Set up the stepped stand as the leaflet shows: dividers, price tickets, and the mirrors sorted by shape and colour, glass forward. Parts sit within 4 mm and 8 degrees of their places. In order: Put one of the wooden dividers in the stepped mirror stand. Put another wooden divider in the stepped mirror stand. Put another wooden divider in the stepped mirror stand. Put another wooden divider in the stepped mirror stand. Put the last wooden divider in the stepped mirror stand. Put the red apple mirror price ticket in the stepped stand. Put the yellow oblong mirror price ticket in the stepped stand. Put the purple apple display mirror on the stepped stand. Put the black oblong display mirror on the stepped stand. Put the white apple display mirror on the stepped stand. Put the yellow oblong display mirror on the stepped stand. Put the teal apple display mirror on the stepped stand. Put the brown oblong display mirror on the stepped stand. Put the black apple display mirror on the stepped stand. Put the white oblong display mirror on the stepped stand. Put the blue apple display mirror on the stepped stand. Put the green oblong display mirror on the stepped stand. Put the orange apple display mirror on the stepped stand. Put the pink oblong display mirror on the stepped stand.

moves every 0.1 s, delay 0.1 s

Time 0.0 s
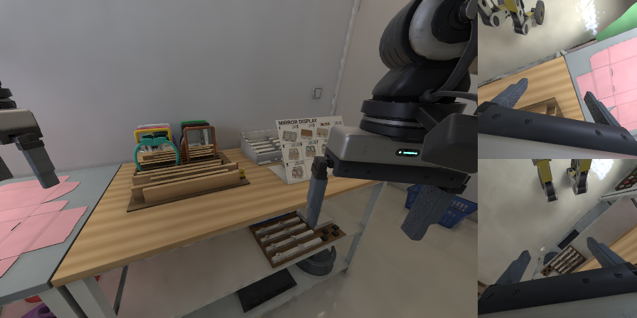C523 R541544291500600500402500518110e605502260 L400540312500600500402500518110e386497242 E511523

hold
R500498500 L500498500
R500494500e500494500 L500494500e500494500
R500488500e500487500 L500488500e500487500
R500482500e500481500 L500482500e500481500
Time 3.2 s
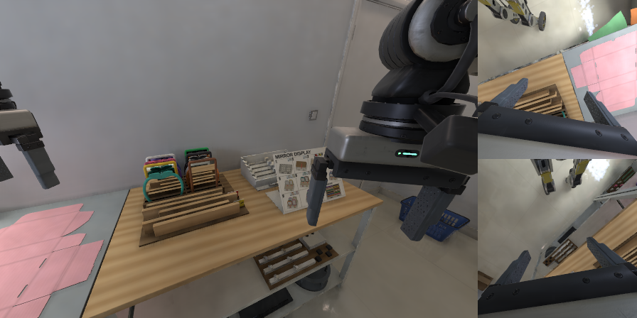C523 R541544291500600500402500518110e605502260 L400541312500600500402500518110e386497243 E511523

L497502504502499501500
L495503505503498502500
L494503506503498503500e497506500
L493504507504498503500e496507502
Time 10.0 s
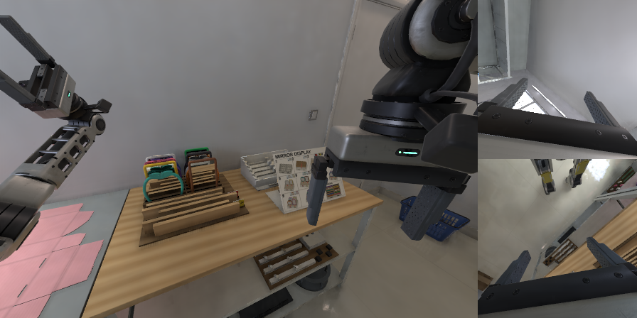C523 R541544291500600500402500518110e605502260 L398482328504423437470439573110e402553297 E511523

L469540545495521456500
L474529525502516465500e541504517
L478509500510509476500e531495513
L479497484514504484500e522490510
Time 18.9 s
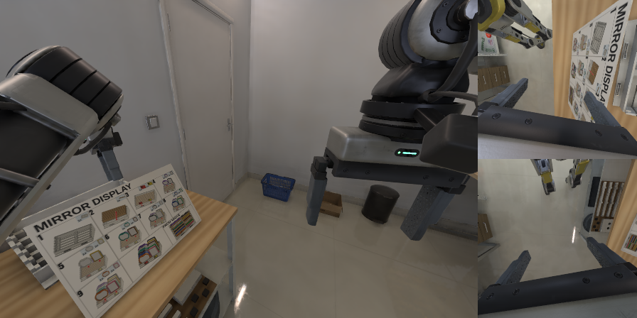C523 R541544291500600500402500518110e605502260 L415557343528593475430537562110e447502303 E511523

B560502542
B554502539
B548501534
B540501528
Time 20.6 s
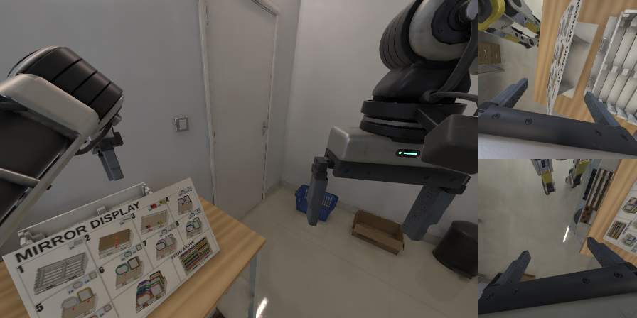C523 R541544291500600500402500518110e605502260 L415557343528593475431537562110e448502303 E511523

E564503
E597504
E618505
E622505
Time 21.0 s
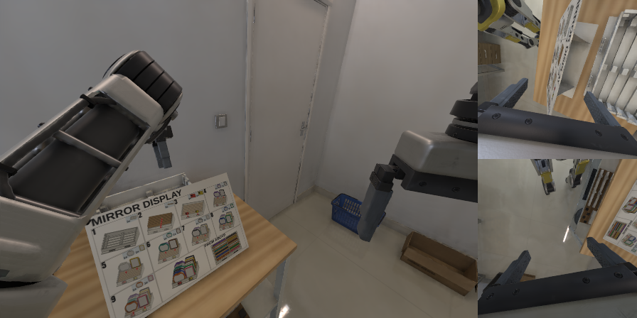C524 R557544277500600500411500545110e611502230 L451557362520593469450537578110e471502315 E527524

E609504
E580503
hold
hold
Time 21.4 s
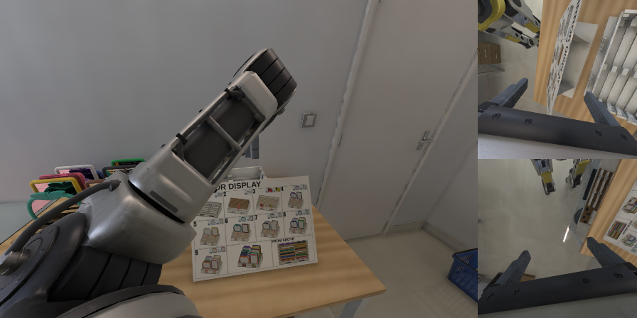C525 R574543248500600500438500579110e602501183 L514556371505593463489537592110e512501319 E553525

hold
hold
hold
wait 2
L500508501497500500460
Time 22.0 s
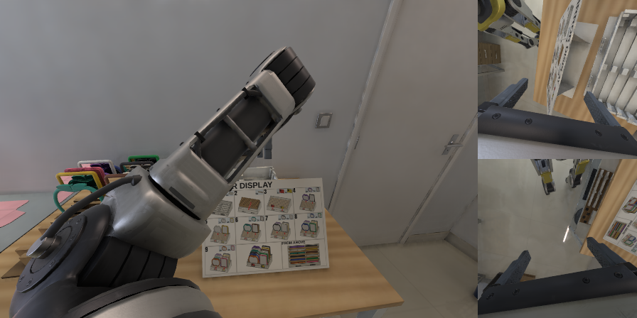C525 R575543245500600500442500581110e600501179 L520556370503593463492537592110e516501319 E555525

L500518501494500499460
L499527501491500499460
L499531499490500499466
L500530494493500500500
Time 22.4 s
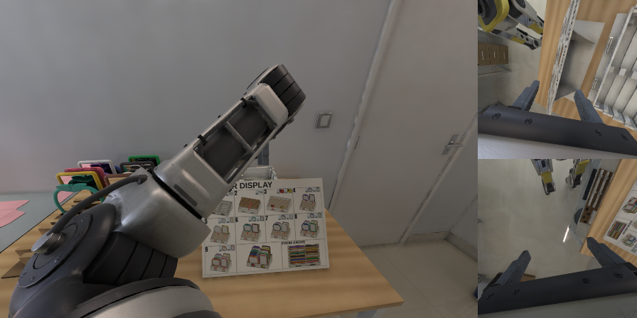C525 R575543245500600500442500581110e600501179 L520565371504589454493546588053e515506323 E555525

L501527489
L501523487
L501519488
L501518490
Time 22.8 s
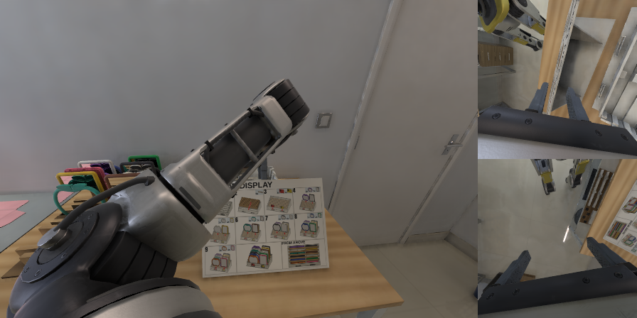C525 R575543245500600500442500581110e600501179 L520576366504587450493550586036e517511324 E555525

L501517491
L500514492e504500496
L500511493
L500506496
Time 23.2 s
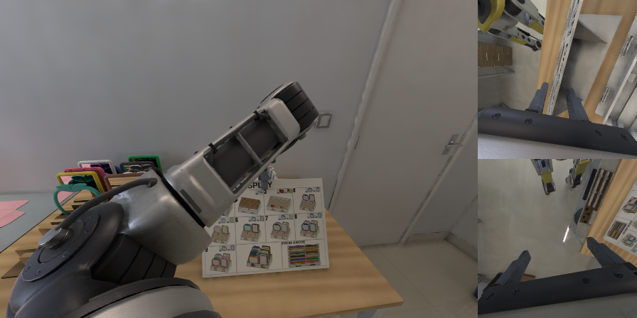C525 R575543245500600500442500581110e600501179 L520582362504587450493550586036e520512321 E555525

hold
hold
L500500500500500500464
hold
hold
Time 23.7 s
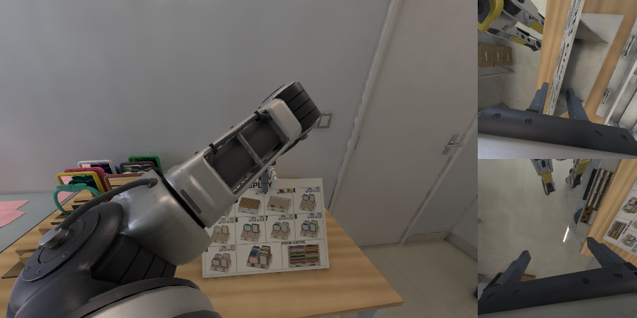C525 R575543245500600500442500581110e600501179 L520584362504587450493550586022e521512321 E555525

hold
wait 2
L500498500
L500496499
L500495498
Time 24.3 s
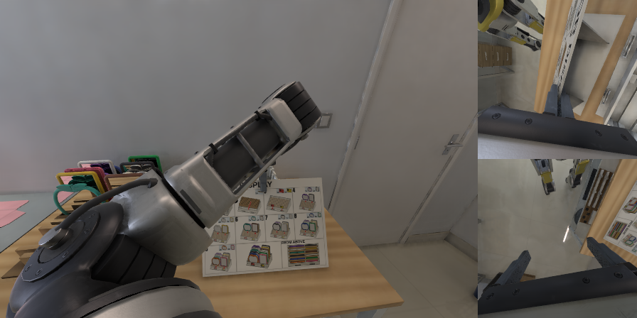C525 R575543245500600500442500581110e600501179 L520583362504587451493550587003e521512321 E555525

hold
hold
hold
L500499495
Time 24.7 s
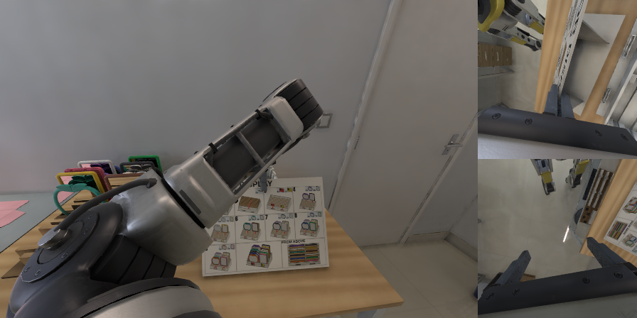C525 R575543245500600500442500581110e600501179 L520582361504587451493549587003e521511320 E555525

L500498490
L501496486499500500500
L501497485
L501499484
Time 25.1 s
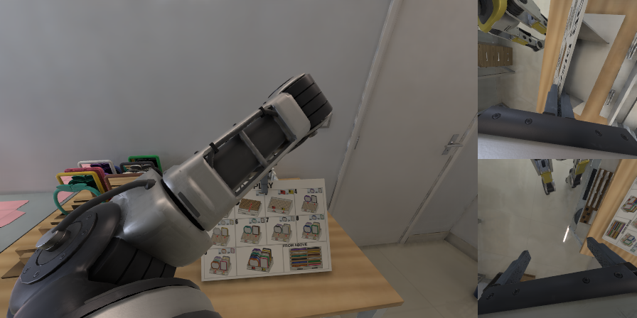C525 R575543245500600500442500581110e600501179 L521582357504587450493550586003e523510317 E555525

L501501485
L501503489
L501505494499500500527
L500503497
